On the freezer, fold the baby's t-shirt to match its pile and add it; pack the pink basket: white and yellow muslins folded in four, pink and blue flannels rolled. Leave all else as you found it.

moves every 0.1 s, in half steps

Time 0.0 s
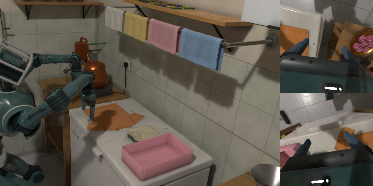C522 R441685610500600500448500585110e421633536 L402695724500600500447500585110e329652732

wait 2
R498500499
R497500497504498501500
R496498499506496502500
R494496498507496501500
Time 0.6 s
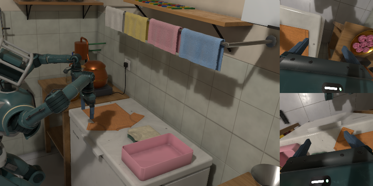C522 R441685609499600503447497585110e421634535 L402695723500600500447500585110e329652732

R491496498510496500500
R490494497512494502500
R488494495513494503500
R487492494516492503500
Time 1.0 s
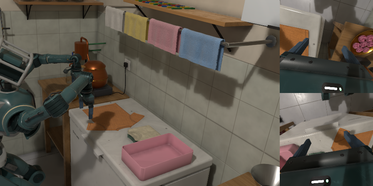C522 R438683609498599511443490582110e421637530 L402695724500600500447500585110e329652732

R482492493519490502500
R479490493522490502500
R479488493523490501500e499544457
R478488492526488500500
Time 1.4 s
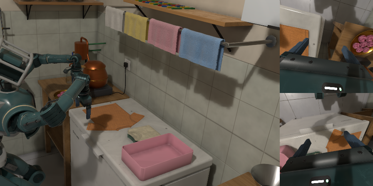C522 R434681607495596526438477575110e420644521 L402695724500600500447500585110e329652732

R476488491526488500500
R474484491530486499500
R471482491531486497500
R469482490532486495500
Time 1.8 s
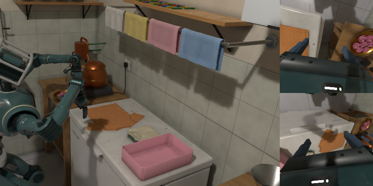C522 R428678605493588547430462561110e417656511 L402695724500600500447500585110e328652732

R468482489534486494500
R465480489535486492500
R463478488536488491500
R465480486538490492500
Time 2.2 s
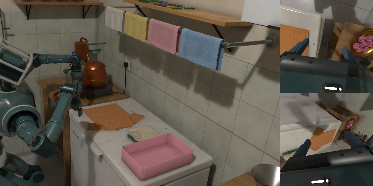C522 R422674603492576565423454544110e413673503 L402695724500600500447500585110e329652732

R477490487530502504500
R498502490517516524500e491564495
R511510496506522536500e500544503
R516514500501524540500e508536509
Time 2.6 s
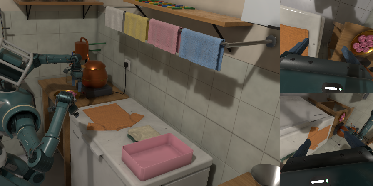C522 R419672600490561578431439539110e411688501 L402695724500600500447500585110e329652732

R512516505498522543500e513532513
R508514509498520543500e517532517
R507516514497518542500e522532523
R503516518495516540500e524530525
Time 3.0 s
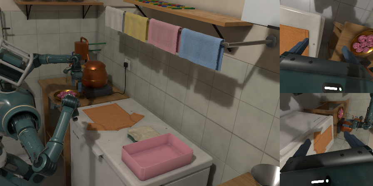C522 R421676602483557580464421549110e414695505 L402695724500600500447500585110e329652732

R498516524494512542500e527526530
R496516527491510542500e530522533
R490514531488510540500e533518535
R486514533486508535500e535512539
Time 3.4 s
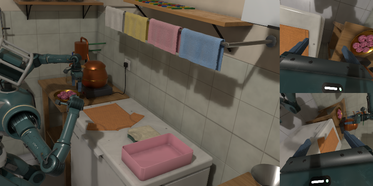C522 R420679608472556578495418557110e421700512 L402695724500600500447500585110e329652732

R485514534483506533500e537506543
R482514537479506532500e538500545
R478516539476506529500e538492545
R477516538474506525500e537486543
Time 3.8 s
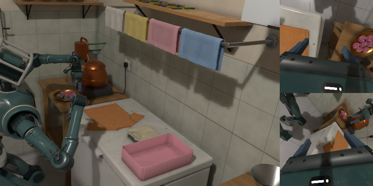C522 R416683616462559571516429568110e429700522 L402695724500600500447500585110e329652732

R476516535472506521500e536480545
R476516532470508517500e533474545
R477518531467510515500e531468544
R477520528467510512500e528462541
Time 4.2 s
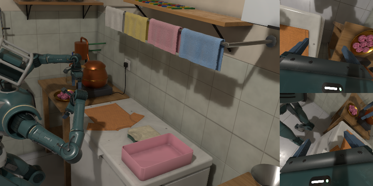C522 R411686623457568559530449581110e437695532 L402695724500600500447500585110e329652732

R480522525468512507500e524460540
R482522522466514503500e522458536
R486522517466516500500e518450538
R490522512466518498500e515448533
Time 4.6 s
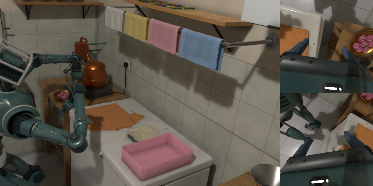C522 R407691628458579546539470587110e441685540 L402695724500600500447500585110e329652732

R495524509468520495500e510448529 Le497496500
R499524507469522493500e507450526
R502520504472522493500e502448523
R507518501474522491500e499448523
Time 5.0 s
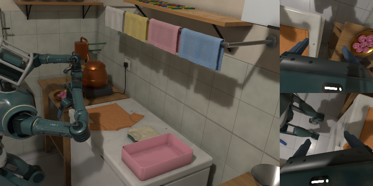C522 R407696630469590529553491584110e443673546 L402695724500600500447500585110e328652732

R510518498475522490500e498452519
R511516496477522487500e496454517
R515514494479524485500e493452515
R516512493480522486500e493456512
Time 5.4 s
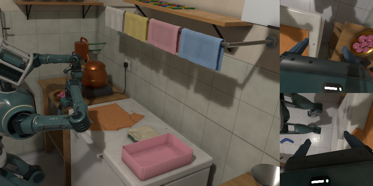C522 R409700629481597516567500574110e442663550 L402695724500600500447500585110e328652732

R518510491483522489500e491462511
R518508491486520489500e491466508
R518506491487518487500e491468505
R516504493489516488500e491470505
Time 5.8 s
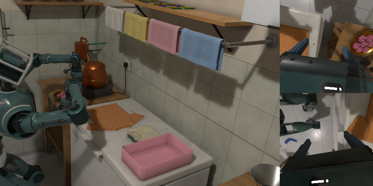C522 R413702627492599507578502563110e440655552 L402695724500600500447500585110e328652732

R514504493492514491500e491476505
R512502492494512492500e492480504
R511502493494510495500e493484505
R508500496494508495500e496486502
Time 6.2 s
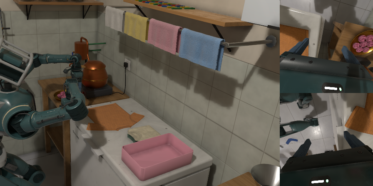C522 R416703625498600502583501555110e438650553 L402695724500600500447500585110e328652732

R505500497497506495500
hold
hold
hold
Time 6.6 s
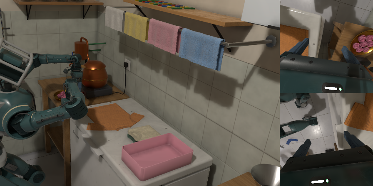C522 R417703625500600500585500553110e438649553 L402695724500600500447500585110e328652732

B504500500
B512500500
B516500500
B511500500
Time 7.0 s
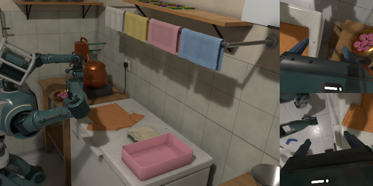C522 R420703627500600500585500553110e441649556 L406695726500600500447500585110e332652734

hold
R497498497500500500500 B500500500
B501500500
B503500500
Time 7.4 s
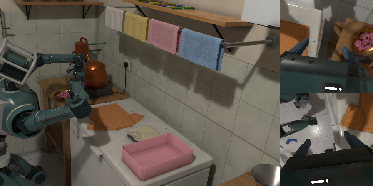C522 R421703628500600500585500553110e442649556 L407695726500600500447500585110e333652734

B504500500
B505500500
B506500500
B507500500
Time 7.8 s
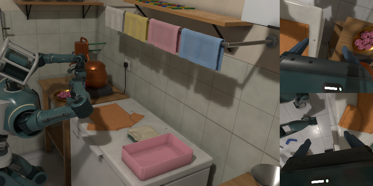C522 R423703629500600500585500553110e444649557 L408695727500600500447500585110e335652736

B507500500
B507500500
B508500500
B509500500
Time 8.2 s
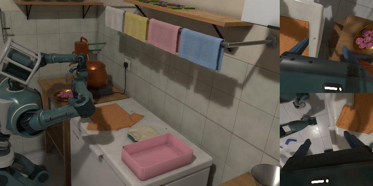C522 R426703631500600500585500553110e447649559 L411695729500600500447500585110e338652737

B510500500
B510500500
B510500500
B510500500
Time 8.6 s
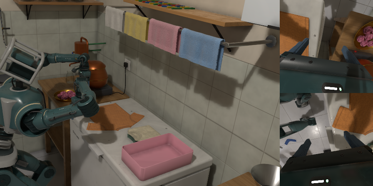C522 R429703633500600500585500553110e451649561 L415695731500600500447500585110e341652740

B511500500
B511500500
B511500500
B510500500
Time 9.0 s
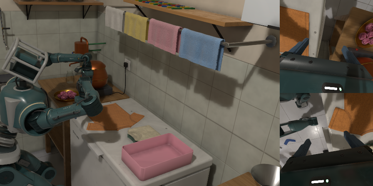C522 R433703635500600500585500553110e455649564 L419695734500600500447500585110e345652742

B510500500
B510500500
B510500500
B510500500
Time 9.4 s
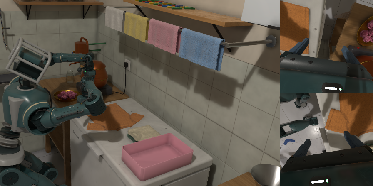C522 R437703638500600500585500553110e458649566 L423695736500600500447500585110e349652744

B509500500
B508500500
B508500500
B507500500
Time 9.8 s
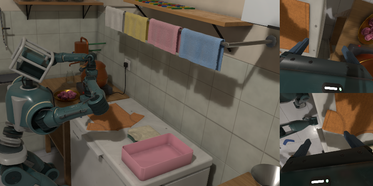C522 R440703640500600500585500553110e462649568 L426695738500600500447500585110e352652746

B506500500
B506500500
B505500500
B504500500
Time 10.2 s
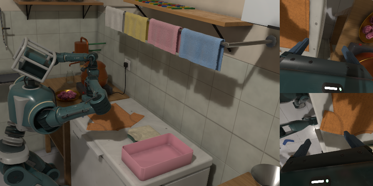C522 R443703641500600500585500553110e464649570 L428695740500600500447500585110e354652748

B503500500
B502500500
hold
hold
hold
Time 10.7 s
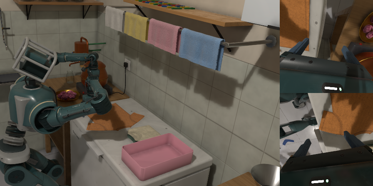C522 R443703642500600500585500553110e465649570 L429695740500600500447500585110e355652748

hold
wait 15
R500504503500500500495 L498506490500486500495
R501508506500500500490 L495512481500474500490
R501510508 L496514476500468500500
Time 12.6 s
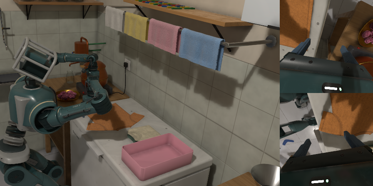C522 R443704642500600500585500553110e465650571 L428697737500600501437500577100e355652748

R501508508500500500485 L496514476500468500495
R499508507 L496514476500468500500
R499510507500500500491 L495512478500470500495
R499510507 L495514478500470500500
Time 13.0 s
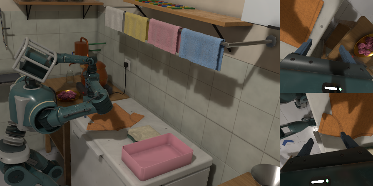C522 R443706644500600500585500553090e465650573 L428700732500600501420500560090e355652748

R499508507500500500495 L495514478500468500495
R501508508 L496514476500468500500
R502508507500500500495 L496514476498468499495e501492496
R502508507 L496514476497468500500
